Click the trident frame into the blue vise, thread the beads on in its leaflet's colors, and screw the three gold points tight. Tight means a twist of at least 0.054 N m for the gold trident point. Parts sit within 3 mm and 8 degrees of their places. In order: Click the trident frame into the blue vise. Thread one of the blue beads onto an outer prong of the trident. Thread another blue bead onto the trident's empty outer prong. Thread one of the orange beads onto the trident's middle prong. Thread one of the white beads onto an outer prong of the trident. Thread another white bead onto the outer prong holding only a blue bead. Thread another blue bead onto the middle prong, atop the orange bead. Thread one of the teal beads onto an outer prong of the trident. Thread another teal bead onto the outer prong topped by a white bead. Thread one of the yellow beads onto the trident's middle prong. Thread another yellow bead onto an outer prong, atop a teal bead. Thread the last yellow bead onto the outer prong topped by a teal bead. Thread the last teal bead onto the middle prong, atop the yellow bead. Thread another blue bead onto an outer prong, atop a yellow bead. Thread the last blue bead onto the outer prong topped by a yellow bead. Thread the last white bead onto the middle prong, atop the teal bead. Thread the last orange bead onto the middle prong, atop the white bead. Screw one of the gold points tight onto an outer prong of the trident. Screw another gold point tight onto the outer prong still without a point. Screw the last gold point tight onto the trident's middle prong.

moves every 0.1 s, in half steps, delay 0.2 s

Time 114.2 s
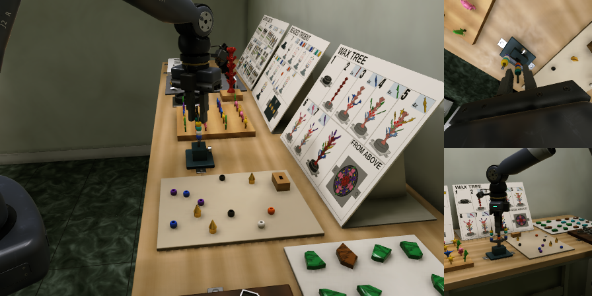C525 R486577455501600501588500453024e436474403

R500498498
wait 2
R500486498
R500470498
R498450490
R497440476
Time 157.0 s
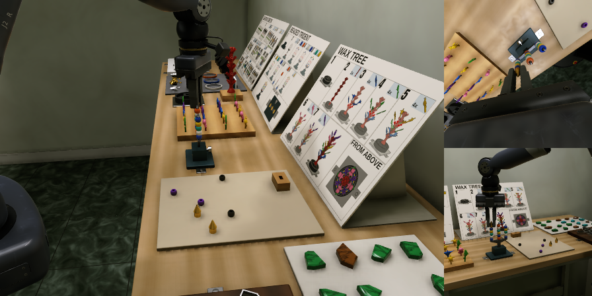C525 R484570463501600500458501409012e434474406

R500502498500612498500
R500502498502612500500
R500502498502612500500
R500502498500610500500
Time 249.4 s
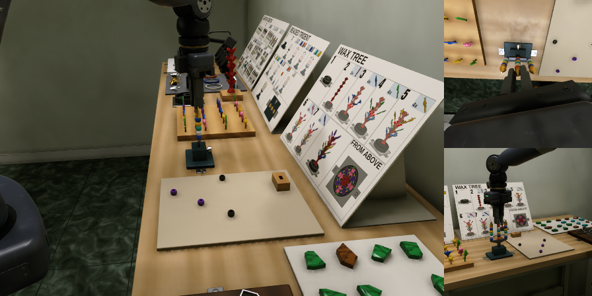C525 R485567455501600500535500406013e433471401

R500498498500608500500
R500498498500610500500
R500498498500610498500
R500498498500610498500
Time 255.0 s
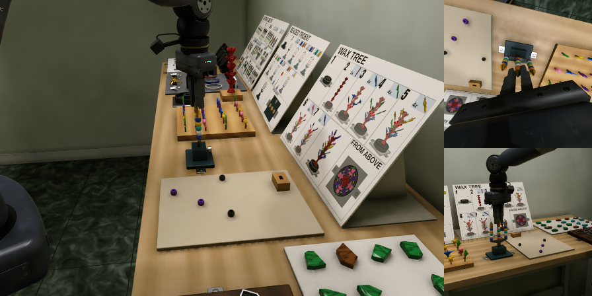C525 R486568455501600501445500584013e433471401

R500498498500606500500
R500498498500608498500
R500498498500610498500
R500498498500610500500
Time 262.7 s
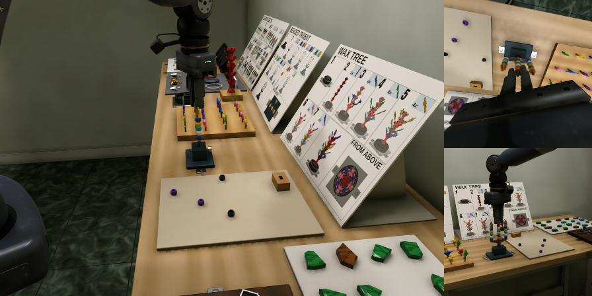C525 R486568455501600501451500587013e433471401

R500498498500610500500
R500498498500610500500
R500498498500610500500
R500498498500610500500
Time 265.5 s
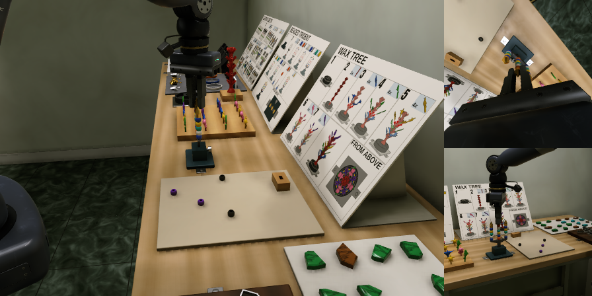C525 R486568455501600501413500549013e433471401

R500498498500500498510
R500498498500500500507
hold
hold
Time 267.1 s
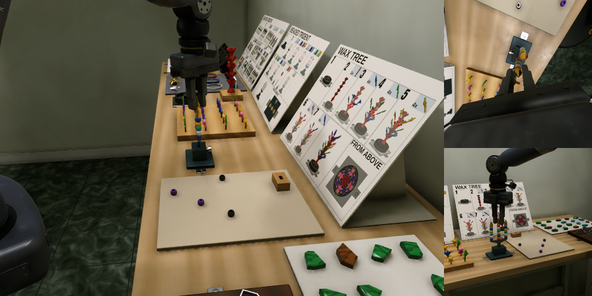C525 R486568455501600500434501425020e433471401

R500498498500404502500
R500500498500402500500
R498498498500402500500
R498498498500404500500
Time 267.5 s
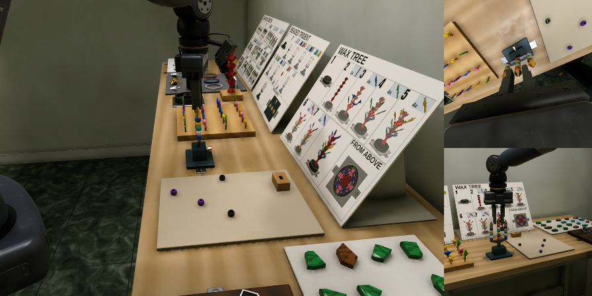C525 R486568455501600500501500400020e433471401

R500498498500412500500
R500498498500444500500
R500500498500480500500
hold
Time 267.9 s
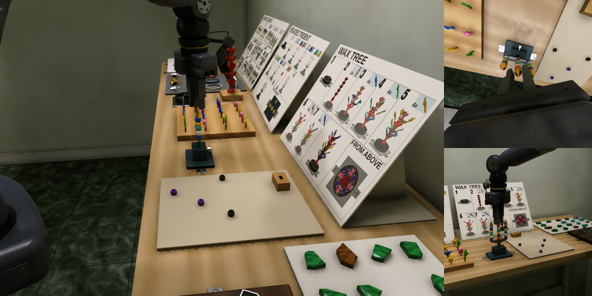C525 R485568455501600501567500426020e433471401

hold
R500498498500502500480
hold
hold
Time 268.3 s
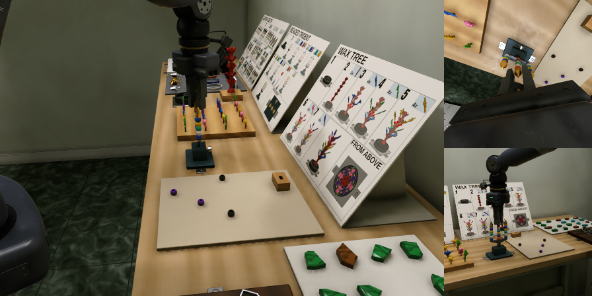C525 R486568455501600500574500432020e433471401

hold
R500498498500506500500
R500498498500540500500
R498498498500578500500
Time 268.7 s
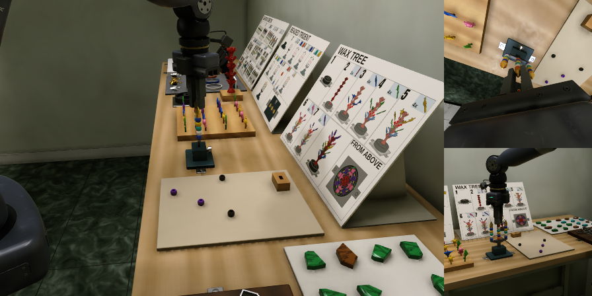C525 R486568455501600500573500432013e433471401

R498498498502594500500
R498498498502596500500
R500498498500596500500
R498498498500596500500
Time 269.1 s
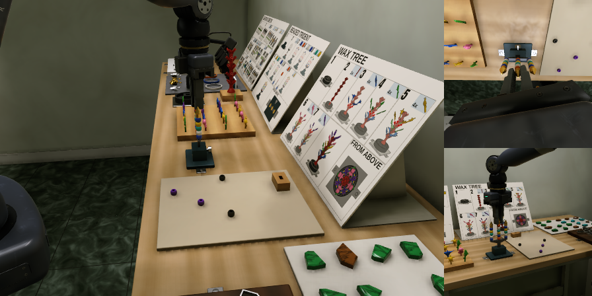C525 R486568455501600500533500406013e433471401

R498498498502598498500
R498498498502596500500
R500498498500596500500
R500498498500598500500
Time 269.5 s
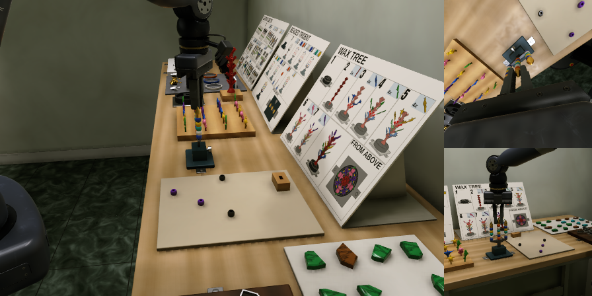C525 R486568455501600500461501408013e433471401

R500498498502598500500
R500498500502598500500
R500498500500596500500
R500498500500598498500
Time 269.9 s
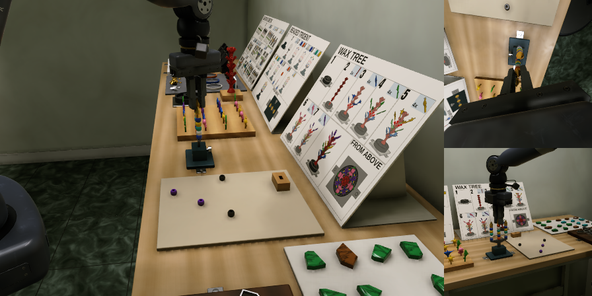C525 R486568455501600501409501458013e433471401

R500498498500598498500
R500498496500590500500
R500498496500556500500
R500498498500522500500
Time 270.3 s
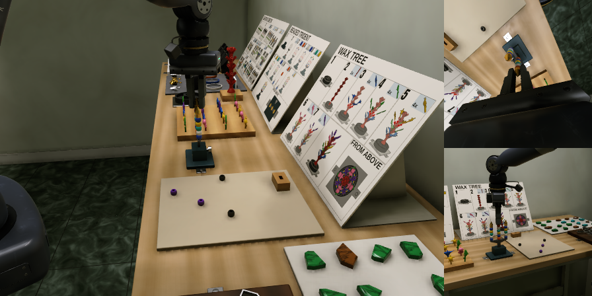C525 R486568455501600501404501529013e433471401

hold
hold
R500498498500500500510
R500498498500500500508
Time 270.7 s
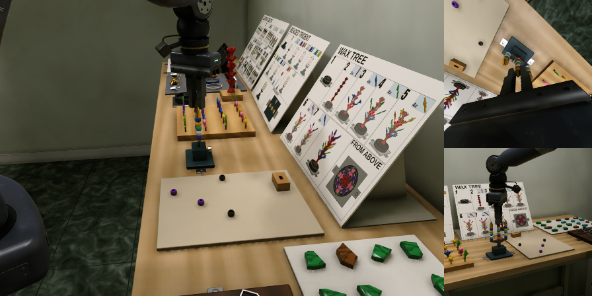C525 R485568455501600500415500552013e433471401

hold
hold
hold
hold
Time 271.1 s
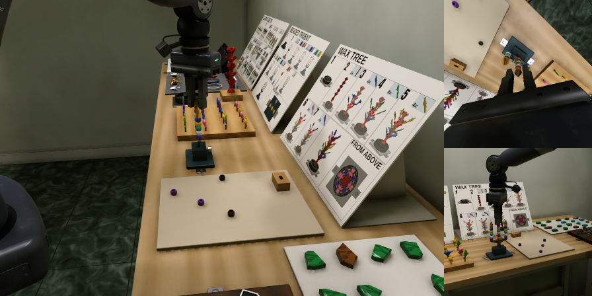C525 R486568455501600500415500552021e433471401

R498490498
R498478498
R500458498
R500444498
R500436498
R500438498
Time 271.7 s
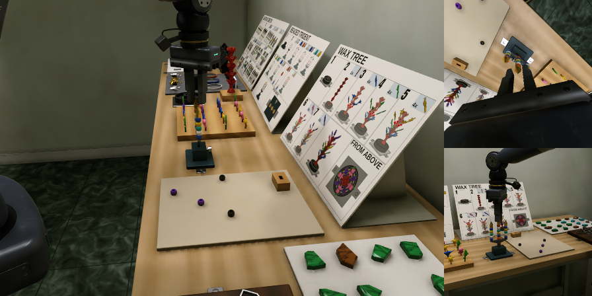C525 R486563455501600500415500552021e432470400

R498454498
R498470498
R500486498
hold
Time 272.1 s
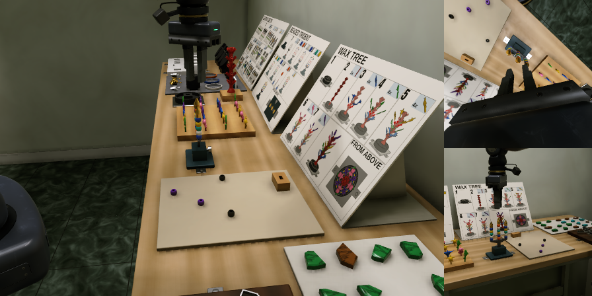C525 R485551455501600500415500552021e429467397

hold
hold
hold
hold
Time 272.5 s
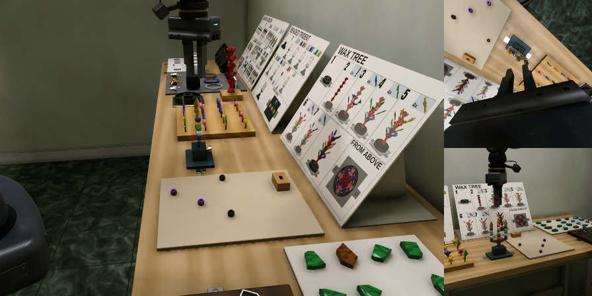C525 R486549455501600500415500552021e429467397

hold
hold
hold
hold
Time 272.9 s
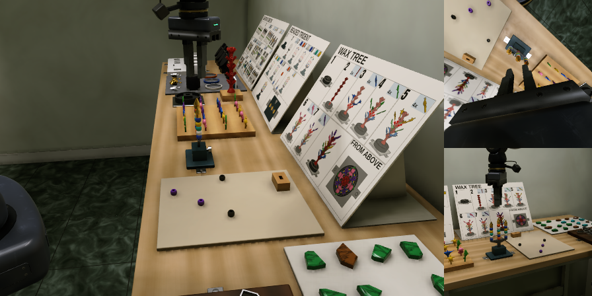C525 R486549455501600500415500552021e429467397

hold
hold
hold
hold
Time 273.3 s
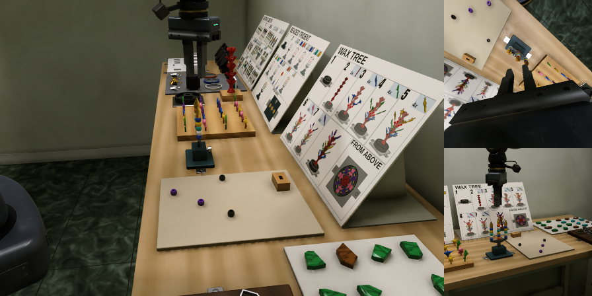C525 R486549455501600500415500552021e429467397

done
